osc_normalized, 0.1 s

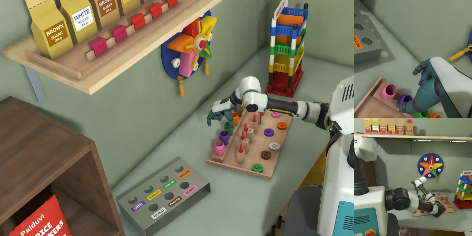R 485 -413 163, 6 6 -100, 100 0 6, 52, tips 15 -1 125, 15 89 126, 6 44 74, -10 40 66, -21 39 60. Base. Camera 119 746 1250, 33 -69 -65, -93 -35 -10

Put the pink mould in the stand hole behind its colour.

[-0.003, 0.037, -0.076, -0.021, 0.023, -0.019, 0.13, 0.000, 0.013, 0.001, 0.000, 0.020, 0.000, 0.000, 0.000, 0.000, 0.000, 0.000, 0.000, 0.000, 0.000, 0.000, 0.000, 0.000, 0.000]
